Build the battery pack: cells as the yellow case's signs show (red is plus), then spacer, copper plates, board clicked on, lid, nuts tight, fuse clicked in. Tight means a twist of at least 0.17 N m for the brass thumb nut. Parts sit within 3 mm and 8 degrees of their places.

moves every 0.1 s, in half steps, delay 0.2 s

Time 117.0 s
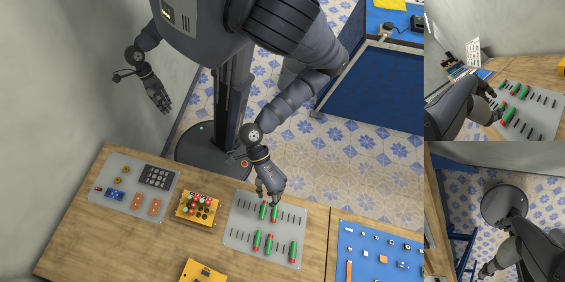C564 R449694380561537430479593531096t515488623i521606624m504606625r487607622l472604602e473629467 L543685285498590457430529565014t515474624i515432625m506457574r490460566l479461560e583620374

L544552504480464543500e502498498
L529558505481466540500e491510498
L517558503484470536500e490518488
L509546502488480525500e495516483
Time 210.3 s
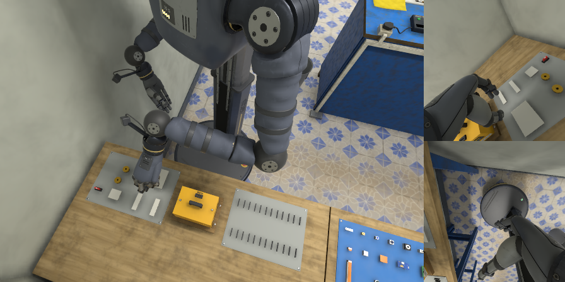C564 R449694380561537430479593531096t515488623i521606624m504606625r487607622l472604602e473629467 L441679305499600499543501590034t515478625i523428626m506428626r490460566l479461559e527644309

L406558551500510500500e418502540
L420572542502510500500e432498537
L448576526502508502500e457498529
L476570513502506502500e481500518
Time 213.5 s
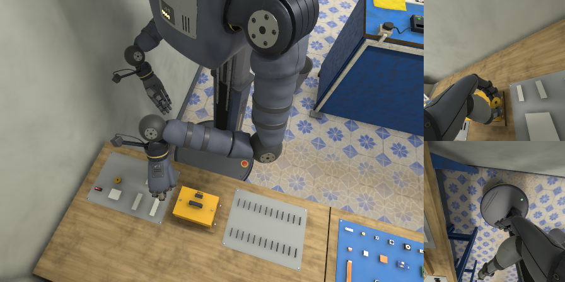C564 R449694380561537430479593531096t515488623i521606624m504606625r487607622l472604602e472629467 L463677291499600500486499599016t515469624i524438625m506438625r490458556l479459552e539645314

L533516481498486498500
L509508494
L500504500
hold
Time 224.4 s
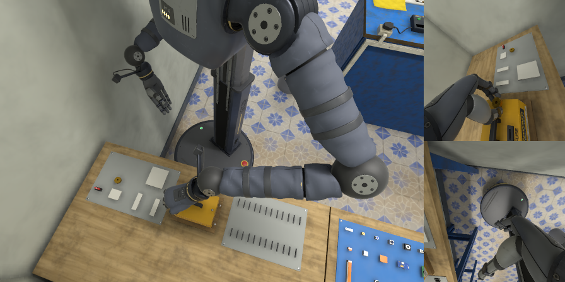C564 R449694380561537430479593531096t515488623i521606624m504606625r487607622l472604602e473629467 L471685286501600500596499529020t515472625i525437626m507437626r490459556l478459552e570610284

L500498500498384500500i500493499m500495499r500501502l501501503e465602582
L498498500498378500500t500501500i500496499r500501506
L496498499498376500500r500500504l501502505
L498500500500376498500r500500503l500500503e395592589
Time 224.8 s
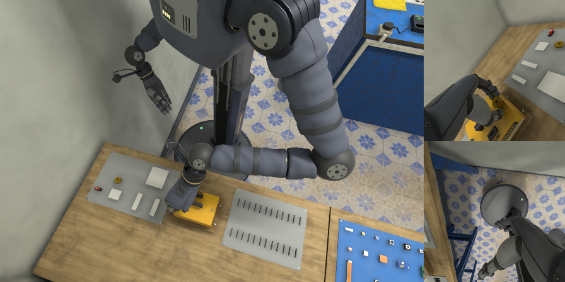C564 R449694380561537430479593531096t515488623i521606624m504606625r487607622l472604602e473629467 L471685285499600501535500594029t515475624i524431625m507431625r490460560l478460555e564630301

L498500502500378498500i500501500r500499504l500500503
L498500502500408498500
L499500504500456498500r500500502
Lr500500502l500500501
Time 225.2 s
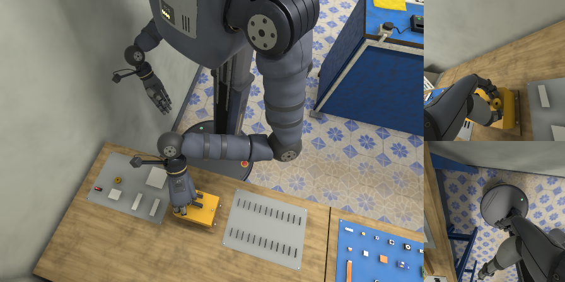C564 R448694380561537430479593531096t515488623i521606624m504606625r487607622l472604602e473629467 L471685286499600500465499594029t515475625i524431625m507431625r490459564l478460558e543645318

hold
Lt500499500i500501500m499500501r500500501l501501501
Lt500495500i500505500m499504501
L498500500500502500500t500495500
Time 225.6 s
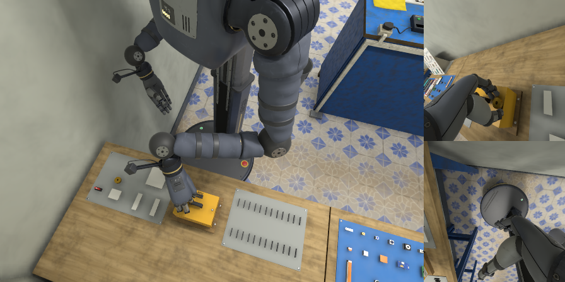C564 R449694380561537430479593531096t515488623i521606624m504606625r487607622l472604602e473629467 L472685286500600500461500592028t515474624i524432625m506431625r490460566l479461559e541646318

Lt500495500i500505500m500506500
L500500498500504500500t500501500i500505500m500506500
Li500505500m500506500
L500500498500504500500i499500500m500506500
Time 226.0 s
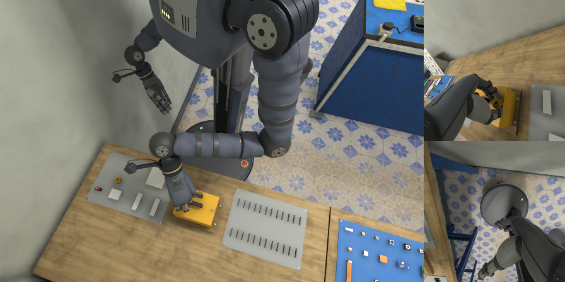C564 R449694380561537430479593531096t515488623i521606624m504606625r487607622l472604602e473629467 L471685286500600500463500593019t515472625i524438626m506437626r490460566l479461559e542646318

L500500500500506500500t501493498i499502499m500501498
L500500502500510500500t501486497i499504499m500502498r500500497l500500498
L500500500500538500500t501486497i499505499m500503498e539482472
L500500498500582500500t501488497i499505498r500500497l501500497
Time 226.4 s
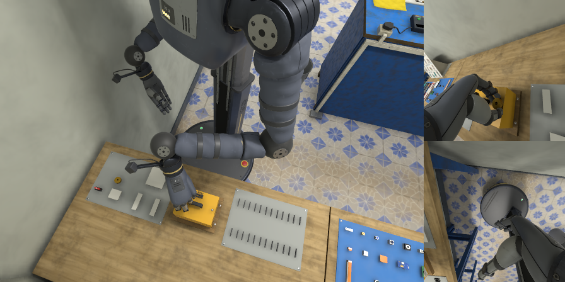C564 R449694380561537430479593531096t515488623i521606624m504606625r487607622l472604602e473629467 L471685286500600500467500594018t515472624i524439626m506439625r490460565l479461559e543645317

L502500498500612500500i499506498m500505498r500500497e603432419
L502500500500622500500t501487497i499507498m500506498r500500497l501499498
L500500500502622502500t501486496m500506497r500500497l500500498
L500500500502622502500t500485495i499508497r500500497l500500498e564388408
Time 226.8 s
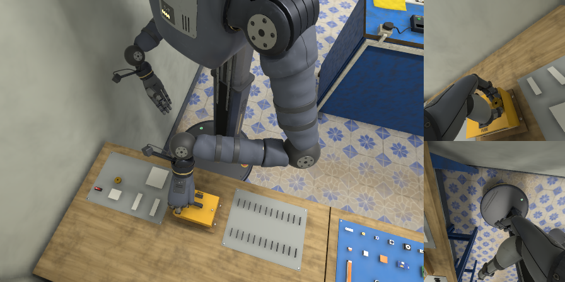C564 R449694380561537430479593531096t515488623i521606624m504606625r487607622l472604602e473629467 L471685286501600499547500588017t516471624i524439626m506439625r490460561l479460555e561633303

L500500500502614502500l500500498
L502500502502604502500t500486496r500499497l500499498
L502500500500590502500
L502498498500556502500
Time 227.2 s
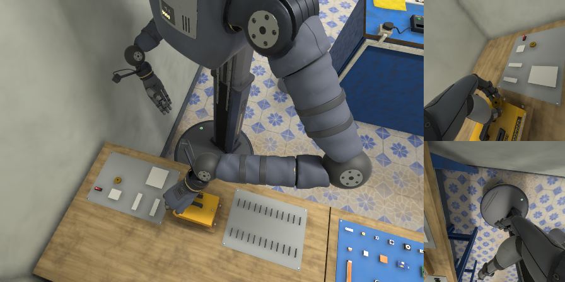C564 R449694380561537430479593531096t515488623i521606624m504606625r487607622l472604602e473629467 L471685286501600500593499536016t515470624i524439625m506439625r490460558l479460553e570612286

Lr499499499l500499499
hold
hold
L502500500500492500500t500493499i499504499m500503499
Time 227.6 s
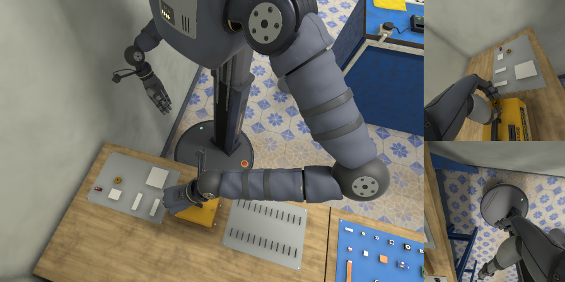C564 R449694380561537430479593531096t515488623i521606624m504606625r487607622l472604602e473629467 L471685286500600500599500512016t515470624i524439625m506439625r490458557l478459552e569606281

L500500500500480500500t500501500i500501500m500501500
L500500502500450498500t500501500i500499500m500499500r501500500
L500500502500418500500t500503500i500497500m500497500
L500500500500396500500t501503500i500496500m500496500e489586569
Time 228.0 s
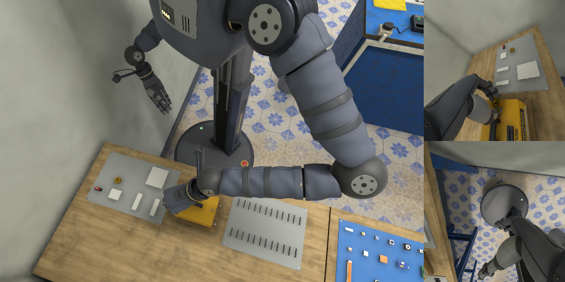C564 R449694380561537430479593531096t515488623i521606624m504606625r487607622l472604602e473629467 L471685286501600500596499529019t514472624i525438626m506438626r490458557l478459552e570610284

L500500500498384500500t501504500i500496500
L498498498498378500500t500501500i500497500m500497500r499501502l500501501
L498500500500376498500i500498500r500502503l501502503e414604592
L500500502500376498500m500498500r500501506l501502506
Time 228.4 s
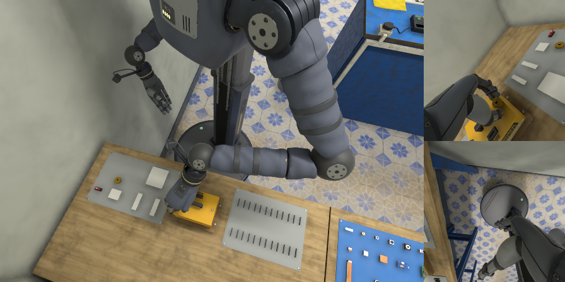C564 R449694380561537430479593531096t515488623i521606624m504606625r487607622l472604602e473629467 L471685285499600501534500594027t515475624i524433625m506433626r490459558l478459552e564630301

L498500502500378498500i499499500r500500504
L499500504500408498500r500500502e405546559
L497500505500456498500r500500502l500500502
Lt500501500
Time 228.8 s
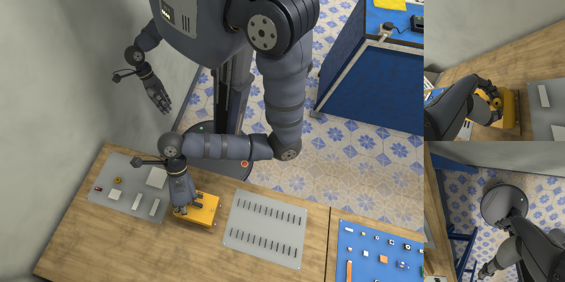C564 R448694380561537430479593531096t515488623i521606624m504606625r487607622l472604602e473629467 L471685286499600500465499594028t515474624i524432626m506431626r490460563l479461557e543645318

L502500498500500498500r500500502l500500502
Lt500499500i500501500m500501500r499500502
Lt500495500i500505500m500506500
L498500500500502500500i500505500r500500501
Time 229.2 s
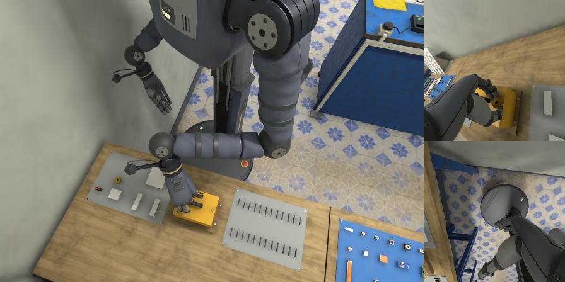C564 R449694380561537430479593531096t515488623i521606624m504606625r487607622l472604602e473629467 L472685286500600500461500592028t515475624i523432626m506432626r490460565l479461560e541646318

L498500500500504500500t500495500i500506500m500506500
Lt501501500i500506500m500506500
L502500498500502500500i500506500m500501500
L500500500500504500500t501494499i500502499m500502499
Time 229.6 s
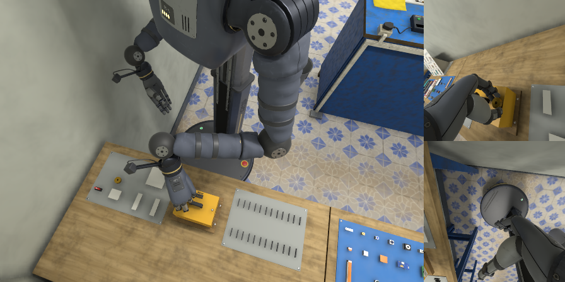C564 R449694380561537430479593531096t515488623i521606624m504606625r487607622l472604602e473629467 L471685286500600500462500593019t514472625i524438626m506438626r490460566l479461560e542645318

L498500502500506500500t501486497i499502499m500504498r500499498l500500498
L500500502500510500500m500505498r500500497l501500497
L500500498500540500500t501489497i499504498r500500497
L500500498500582500500i499505498r500500497l501499497
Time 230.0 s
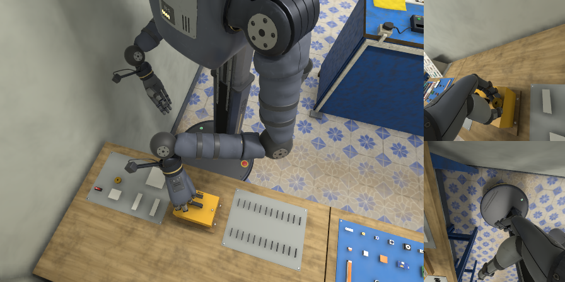C564 R449694380561537430479593531096t515488623i521606624m504606625r487607622l472604602e473629467 L471685286500600500467500594017t515470625i524438626m507439626r490460564l479461558e543645317

L500500498500610502500r500500497e603432421
L500500500502620502500t500488496m499505497r500500497l500500498
L500500500502622500500t500486496i499506498m499506497r500500497l500500498
L500500500500622500500t500485496i499507498l500500498e564388408
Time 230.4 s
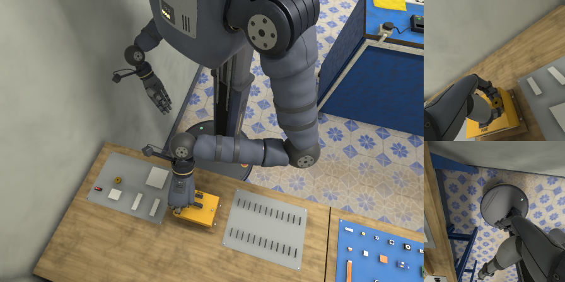C564 R449694380561537430479593531096t515488623i521606624m504606625r487607622l472604602e472629467 L471685286501600500536500593016t516470624i523438625m506439625r490460560l479460555e561633303

L500500500500614502500t499486496r500499498l500499498
L502500502502604502500r499499498l500499498
L502500500502590502500
L502500498502556502500
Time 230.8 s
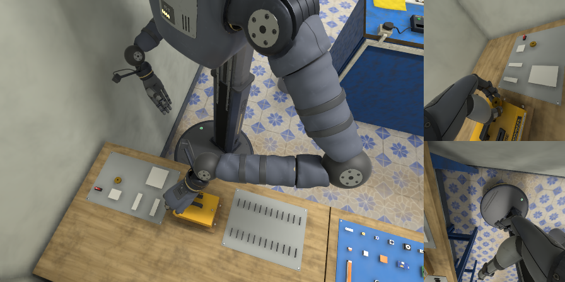C564 R449694380561537430479593531096t515488623i521606624m504606625r487607622l472604602e472629467 L471685286501600499596499528016t515469624i524438625m506439625r490459557l479459552e570612286

Lm500507497r500499499l500499499
hold
hold
L500500500500492500500t499493498i500504499m500504499
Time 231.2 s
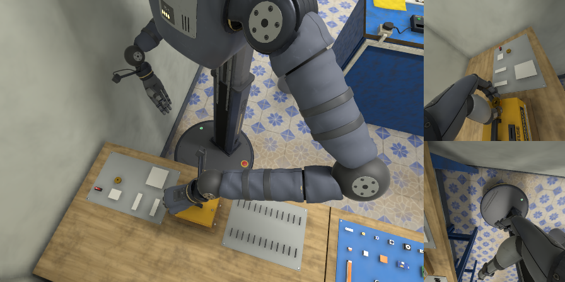C564 R449694380561537430479593531096t515488623i521606624m504606625r487607622l472604602e473629467 L471685286500600500599500512016t515469624i524438625m506439625r490458556l478458551e569606281

L500500500500480500500t500501500i500501500m500501500l500501500
L500500502500450500500t500501500i500498500m500499500r500501500
L500500500500418500500t500502500i499497500m500497500
L500500500500396500500t500503500i499496500m500496500e487590570
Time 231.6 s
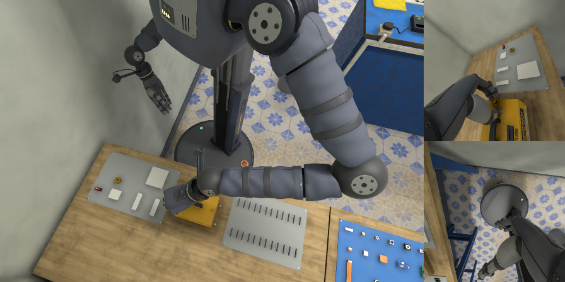C564 R449694380561537430479593531096t515488623i521606624m504606625r487607622l472604602e473629467 L471685286500600500596500529019t515471624i524437626m506438626r490459556l478459551e570610284

L500498500498384500500t501504500i500495500m500495500r500501502l501500501
L498498498498378498500i500497500r500499504l501501503
L498500500500376498500t500501500r500500505l501501506e412604592
L498500502500376498500
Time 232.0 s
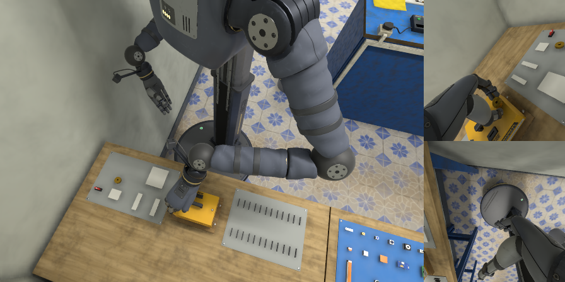C564 R449694380561537430479593531096t515488623i521606624m504606625r487607622l472604602e473629467 L471685285500600500545500589028t515475624i523432626m506432626r490459558l478460552e564630301

L498500500498378498500r500499504l500501504
L498500502500408498500r500499503e405546559
L497500505500456498500r500500502l500500502
Lr500500502
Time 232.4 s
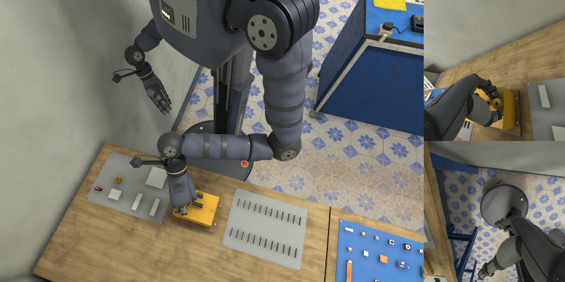C564 R448694380561537430479593531096t515488623i521606624m504606625r487607622l472604602e473629467 L471685286500600500465500594028t515475624i523432626m506431626r490459564l478461558e543645318

Lr500501501
Lt500499500i500502500m500502500r500501501
Lt500495500i500506500m500506500r500501501
L498498500500502500500
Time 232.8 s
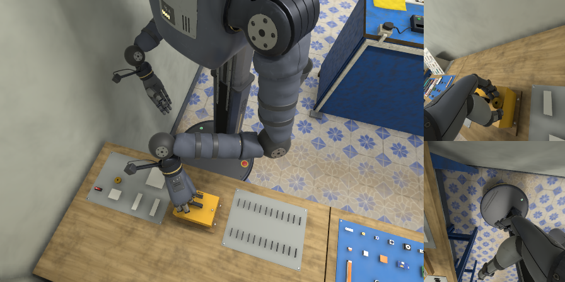C564 R449694380561537430479593531096t515488623i521606624m504606625r487607622l472604602e473629467 L471685286500600500461500592028t515475624i523432626m506432626r490460565l478461559e541646318

L500498498500504500500t500496500i500506499m500506499
L502500498t500501500i500506500m500506500
L502500500500502500500t500499500i500501500m500501500
L500500500500504500500t501492498i500502499m500501499r500500499
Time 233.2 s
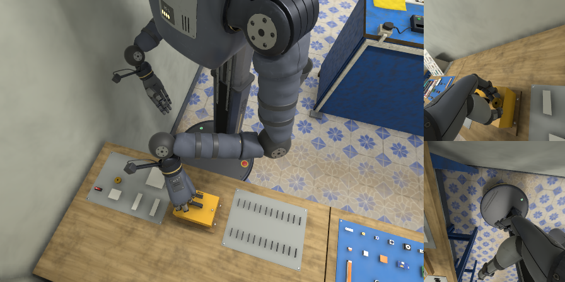C564 R449694380561537430479593531096t515488623i521606624m504606625r487607622l472604602e473629467 L471685285500600500463500593019t515473625i524438626m506439626r490460566l478461559e542646318

L498500502500506500500t501486496i499504498m500503497r500500497l501500497
L500500500500510500500t501484495i499507497m500506497
L500500498500540500500r500500497
L500500498500582500500m500507498r500500497l501500498e581458444
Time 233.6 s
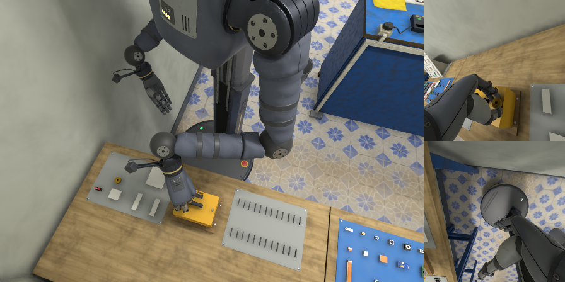C564 R448694380561537430479593531096t515488623i521606624m504606625r487607622l472604602e473629467 L471685286500600500470500595016t515470624i524439625m506439625r490460563l479461557e543645317

L502500498500610500500r500500497l501500498
L502500500502620502500r500500497l500500498
L500500500502622502500r500500497l500500498e588396408
L500500500502622500500
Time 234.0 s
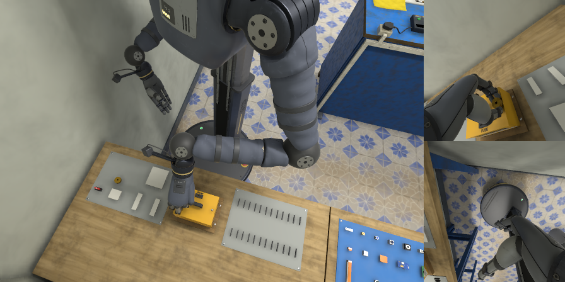C564 R449694380561537430479593531096t515488623i521606624m504606625r487607622l472604602e473629467 L471686285501600500536500593016t516470624i524439625m506440625r491460560l479461554e561633303

L500498502502614500500r499499498l500499498
L500500502502604502500
L502500502502590502500
L502498500502556502500r500499499l500499499
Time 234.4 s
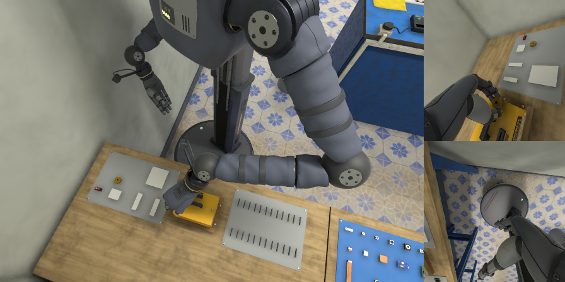C564 R449694380561537430479593531096t515488623i521606624m504606625r487607622l472604602e473629467 L471686286501600500593499536016t516470624i524439625m506439625r490460558l479460552e570612286

hold
hold
L502500500500500502500t498487496m500506497r500498499l500499499
hold
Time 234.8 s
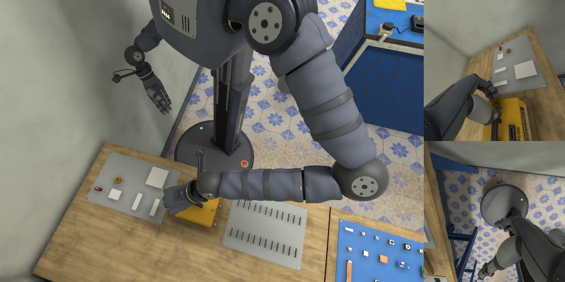C564 R449694380561537430479593531096t515488623i521606624m504606625r487607622l472604602e473629467 L471685286501600500599499512016t516470624i524438625m506439625r490459557l478459551e569606281

hold
L500500500500492498500t499490498i499506499m500505498
L500500500500480498500t500497499i500502499m500502499
L500500502500450500500t500501500i500499500m500499500
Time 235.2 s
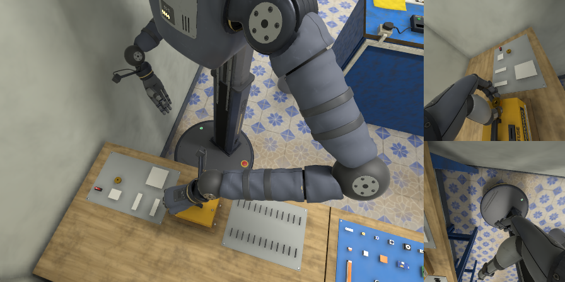C564 R449694380561537430479593531096t515488623i521606624m504606625r487607622l472604602e473629467 L471686286500600500599500514016t516470624i524438625m506439625r490457556l478458551e569607281

L500500500500418500500t500502500i500498500m500498500r500501500e504564552
L500500500500396500500t501503500i500496500m500497500
L500498498498384500500t501503500m500497500
L498498500498378500500t500502500i500497500m500495500r500500502l500501501e438608591
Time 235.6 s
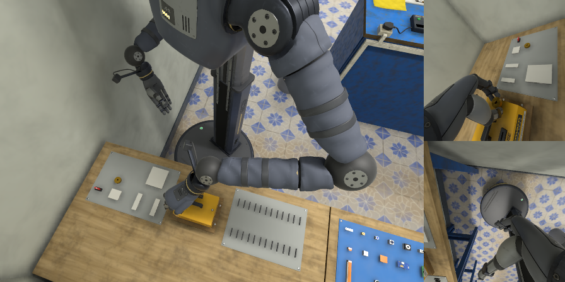C564 R449694380561537430479593531096t515488623i521606624m504606625r487607622l472604602e473629467 L471686286500600501579499562022t516473624i524436625m506436625r490458556l478458551e569619291

L498498500498376498500i499498500r500500504l500502504
L498500500500376498500i499498500r500501507l501503504
L498502502500378498500t499500500l501501505e381574582
L499500504500408498500r500501504
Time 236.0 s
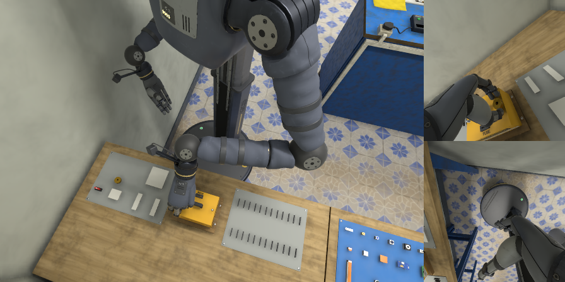C564 R449694380561537430479593531096t515488623i521606624m504606625r487607622l472604602e473629467 L471685285499600500501500600028t516475624i524432625m506432625r490459560l478460554e553640311

L496498503500456498500l500500503
Lr500500502
Ll500500502
Lm500501500r500500502
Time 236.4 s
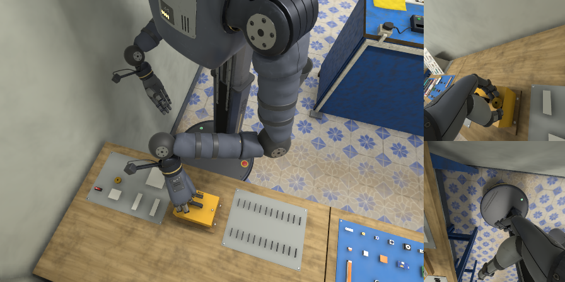C564 R448694380561537430479593531096t515488623i521606624m504606625r487607622l472604602e473629467 L471685286500600500461500592028t515475624i523432625m506431625r490460565l478461558e541646318

Lt500496500i500504500m500505500
L498500500500502500500
L500500500500504500500t500496500i500504500m500505500
Lt500502500i500504500m500505500
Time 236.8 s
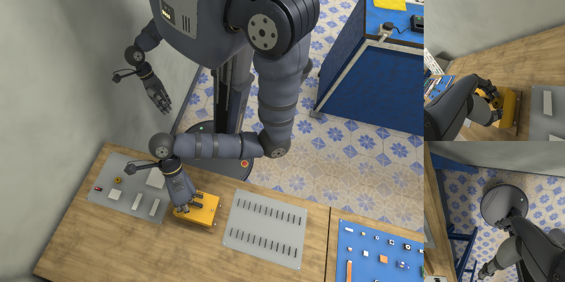C564 R449694380561537430479593531096t515488623i521606624m504606625r487607622l472604602e473629467 L471685286500600500461500592022t515473624i523435625m506435625r490460566l478460559e541646318

L502500498500502500500i500504500m500505500
L500500498500504500500i500504500m500501500
L500500500500506500500i500504500
L500500502500510500500i500505500
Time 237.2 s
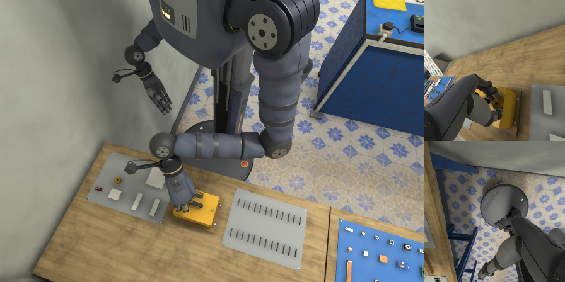C564 R449694380561537430479593531096t515488623i521606624m504606625r487607622l472604602e473629467 L471685285500600500464500593020t515475624i524439625m506439626r490460566l478460559e542645318

L500500502500540500500t501495499i500501499m500504499r500500499
L500500500500582500500t501491498i499503498m500506498r500500497l501500498e581458444
L500502500500610500500t501491498
L500500500500620502500t500491498i499504499r500500497l501500497
